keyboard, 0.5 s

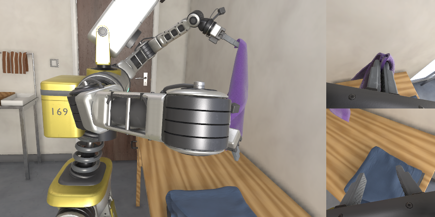R 209 307 702, 41 74 53, 79 0 -61, 60. L 311 -28 1070, 86 47 -19, -21 0 -98, 4. Base. Camera 1363, 1 24 97, 100 -5 0

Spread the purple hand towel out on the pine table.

L> x3 B 1 0 -2.6
